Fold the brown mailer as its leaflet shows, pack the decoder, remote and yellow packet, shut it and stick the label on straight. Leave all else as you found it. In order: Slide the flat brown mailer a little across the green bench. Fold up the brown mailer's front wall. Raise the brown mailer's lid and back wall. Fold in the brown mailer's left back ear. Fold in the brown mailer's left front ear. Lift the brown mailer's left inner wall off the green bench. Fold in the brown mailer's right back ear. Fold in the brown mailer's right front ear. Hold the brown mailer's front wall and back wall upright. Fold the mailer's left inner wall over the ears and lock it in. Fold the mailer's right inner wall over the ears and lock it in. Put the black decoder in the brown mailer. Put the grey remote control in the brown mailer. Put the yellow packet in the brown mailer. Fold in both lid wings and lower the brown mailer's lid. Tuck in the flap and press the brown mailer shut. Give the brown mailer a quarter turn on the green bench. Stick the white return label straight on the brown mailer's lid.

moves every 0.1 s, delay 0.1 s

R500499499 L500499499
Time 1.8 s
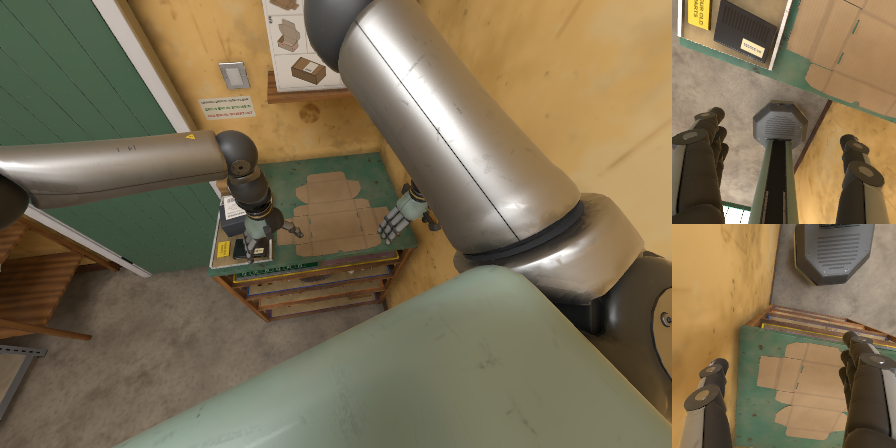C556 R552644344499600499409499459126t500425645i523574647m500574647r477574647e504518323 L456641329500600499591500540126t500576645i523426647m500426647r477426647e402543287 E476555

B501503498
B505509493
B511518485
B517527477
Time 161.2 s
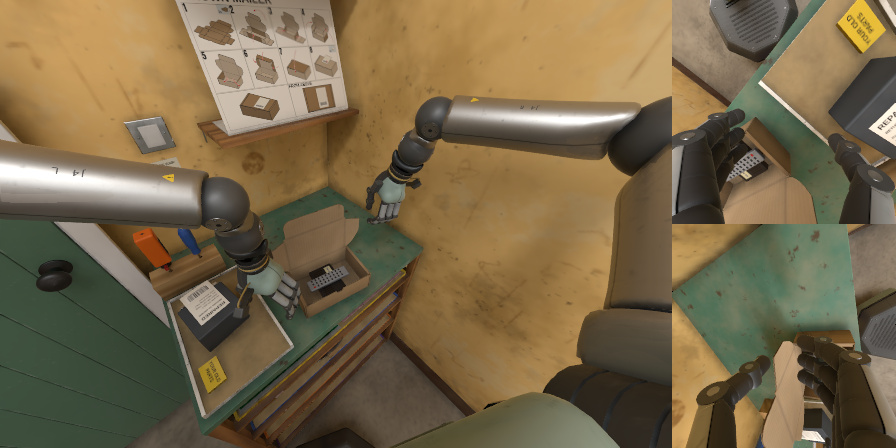C542 R528606383473594522537531412030t500475645i523523647m500523647r477522647e600527315 L456625316503600501404503526092t500558645i523450647m500448647r477449647e398516280 E484541

L459500465499517500500t500498500i500503500m500503500r500503500
L459503465499517500500i500501500m500502500r500501500
L459506465499517501500t500498500
L461511465499518501500t500498500e461524471
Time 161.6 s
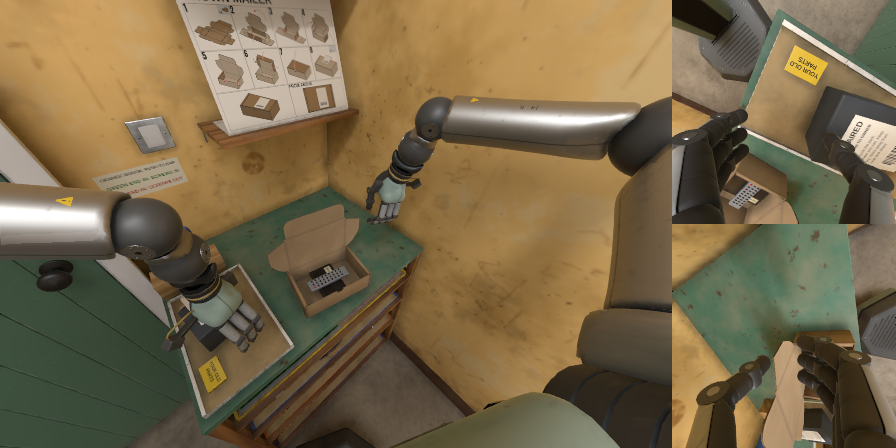C542 R528606383473594522537531412030t500475645i523523647m500523647r477522647e600527315 L436627300503600499415503553087t500555645i523451647m500450646r477451647e382516266 E484541

L465516467499518500500t500494500i500502500m500503500r500502500e462534473
L473526473499517500500t500498500i500499500m500500501r500499500e473534483
L484531481499514501500t500498499i500499500m500499500r500499500e484531496
L495523490499508501500i500499500m500499500r500499500e493524504
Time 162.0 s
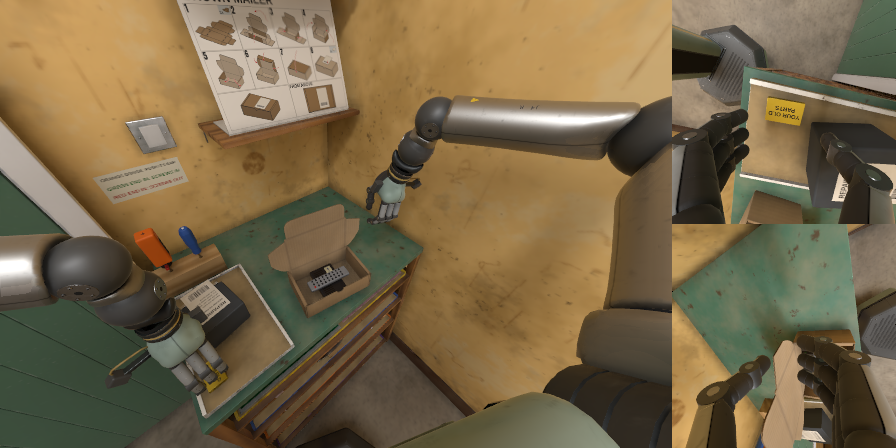C542 R528606383473594522537531412030t500475645i523523647m500523647r477522647e601527316 L427637290503600497429504570083t500552645i523451647m500451647r477451647e369531258 E484541

L502513498500503501500t500499500
L505509500
L505508500500501500500
L504508500
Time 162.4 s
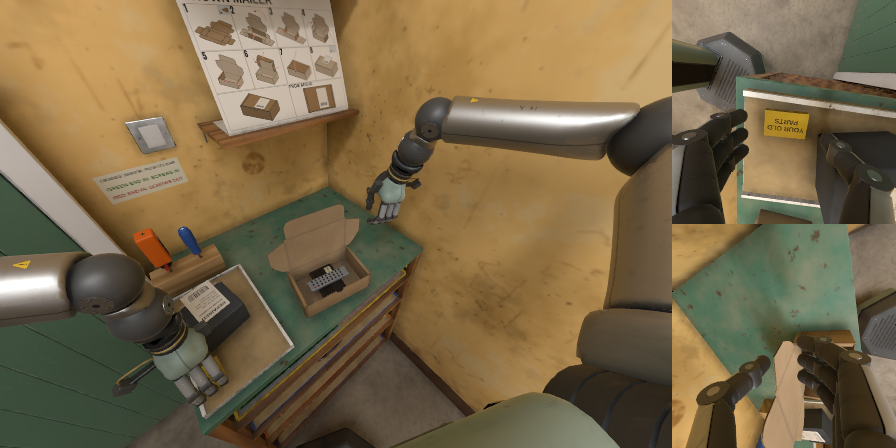C542 R528606383473594522537531412030t500475645i523523647m500523647r477522647e600527315 L428642289502600497431504573083t500551645i523451647m500451647r477451647e369535261 E484541

L503508500500501500500
L502504500
hold
hold
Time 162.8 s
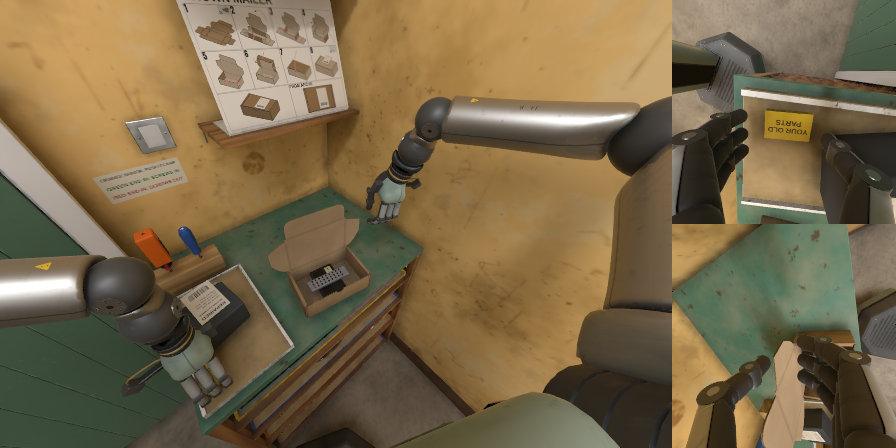C542 R528606383473594522537531412030t500475645i523523647m500523647r477522647e600527316 L429645290502600496432504573083t500551645i523451647m500451647r477451647e370536263 E484541

hold
L500501499t500502500i500498500m500498500r500498500
L500503500
L499505501
L499505501t500502499e498509501
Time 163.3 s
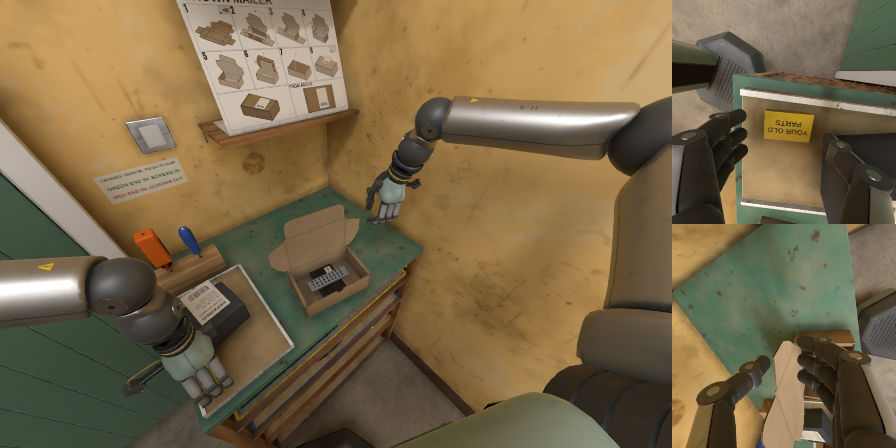C542 R528606383473594522537531412030t500475645i523523647m500523647r477522647e600527316 L428646290502600496432504573085t500552645i523449647m500449647r477449647e370537263 E484541

L499505500e497512500
L500505500e498511501
L500498499e501498501
L500496499500500500500
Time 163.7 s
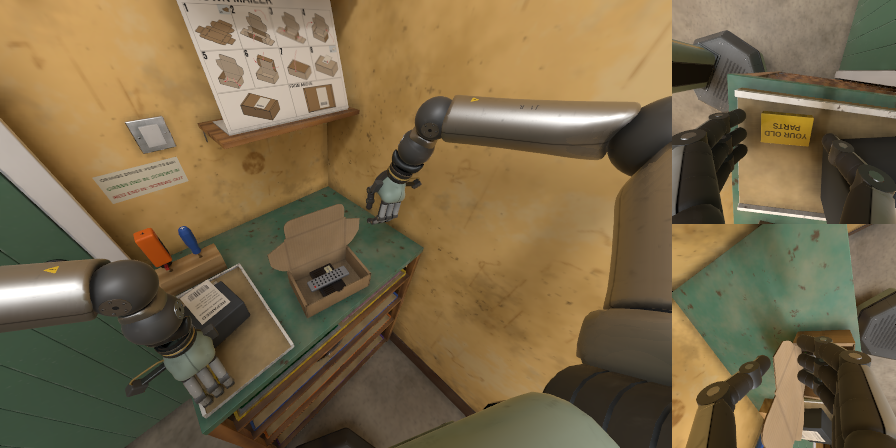C542 R528606383473594522537531412030t500475645i523523647m500523647r477522647e600527315 L428646290502600497432504573087t500554644i523449647m500449647r477449647e369540263 E484541

hold
Lt500499500
hold
Lt500499501
Lt500496501i500503500m500502500r500502500
Lt500493501i500506500m500506500r500506500
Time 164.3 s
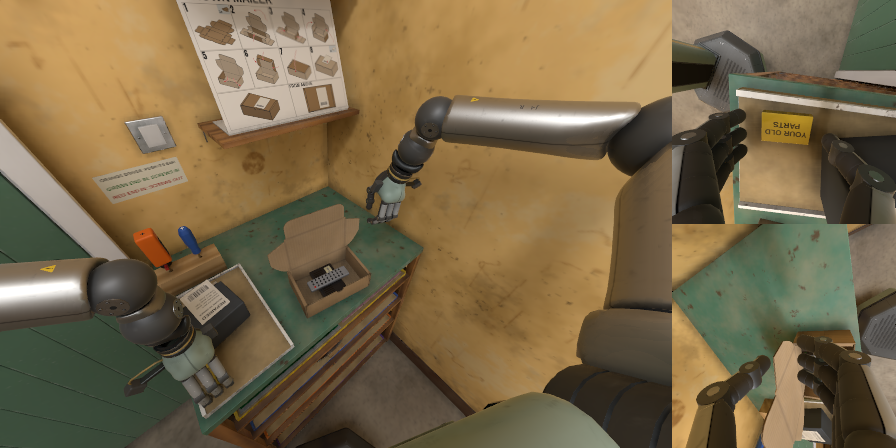C542 R528606383473594522537531412030t500475645i523523647m500523647r477522647e600527315 L428647290502600497432504573086t500553645i523449647m500449647r477449647e369539263 E484541

Lt500490500i500509500m500509500r500509500
L500500500t500491500i500505500m500505500r500505500
Li500505500m500505500r500505500
Lt500504500i500501500m500501500r500501500
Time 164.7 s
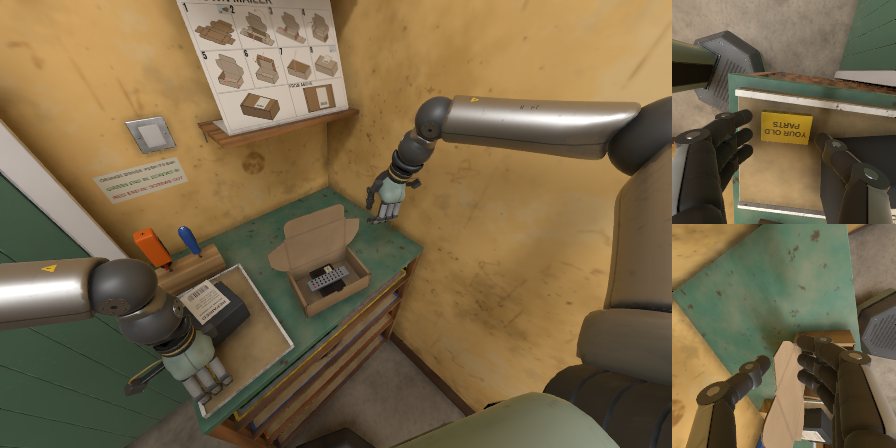C542 R528606383473594522537531412030t500475645i523523647m500523647r477522647e600527316 L428647291502600497432504573070t500545645i523458647m500457647r477457647e369539263 E484541

Lt500501500i500503500m500503500r500503500
Lt500494500i500507500m500507500r500507500
Lt500492500
Lt500492499m500506499r500506499
Lt500500499i500498500m500498500r500498500
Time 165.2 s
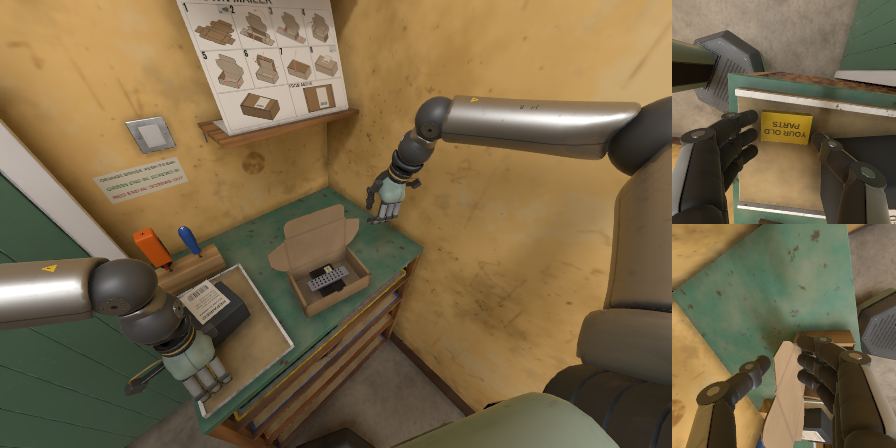C542 R528606383473594522537531412030t500475645i523523647m500523647r477522647e600527315 L428647291502600497432504573057t500539645i523464647m500464646r477464646e369539263 E484541

hold
Lt500503500
Li500498500
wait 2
Lt500497500i500503500m500503500r500503500
Lt500495500i500505500m500505500r500505500
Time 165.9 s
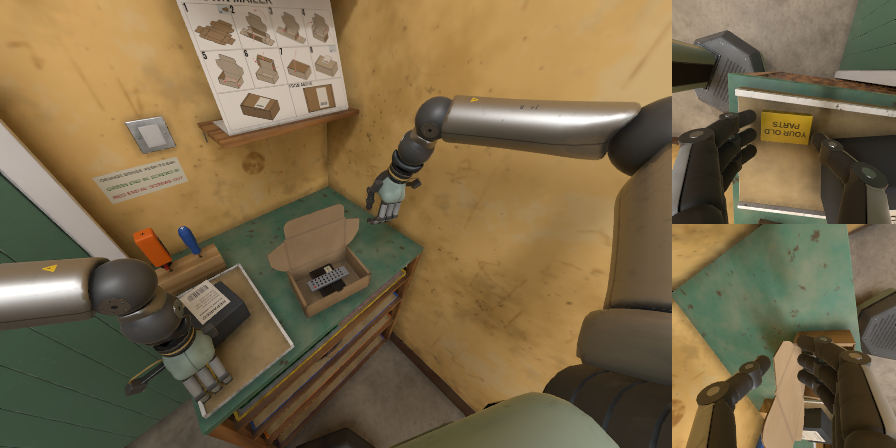C542 R528606383473594522537531412030t500475645i523523647m500523647r477522647e600527315 L428647291502600497432504573062t500541645i523461647m500461647r477461647e369539263 E484541

Lm500505500r500505500
Lt500495500i500505500m500505500r500505500
Lt500499500i500501500m500501500r500501500
Lt500495500i500502500m500502500r500502500
Lt500500501i500501500m500501500r500501500
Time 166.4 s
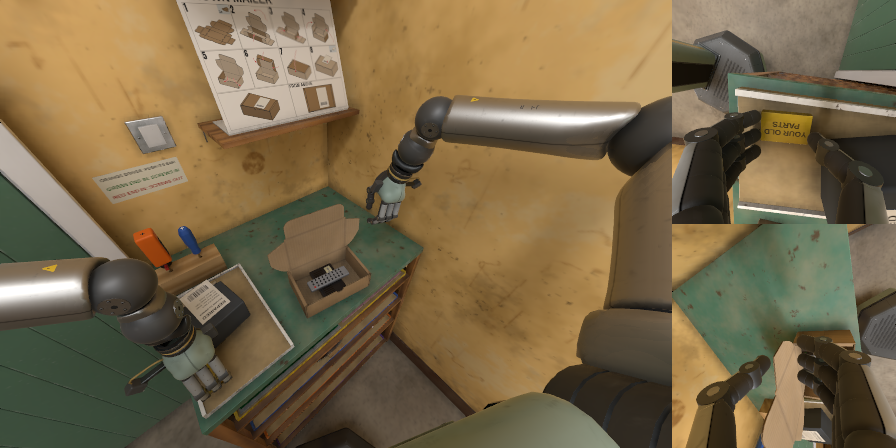C542 R528606383473594522537531412030t500475645i523523647m500523647r477522647e600527315 L428647291502600497432504573050t500535645i523467647m500467647r477467647e369539263 E484541

Lt500499500
Lt500496500i500503500m500503500r500503500
Lt500498500i500502500m500502500r500502500
Lt500499500i500501500m500501500r500501500
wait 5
L500500499500499500500t500503500i500497500m500497500r500497500
L500500499500498500500t500507500i500494500m500493500r500493500
L500499499500498500500t500510500i500490500m500490500r500490500
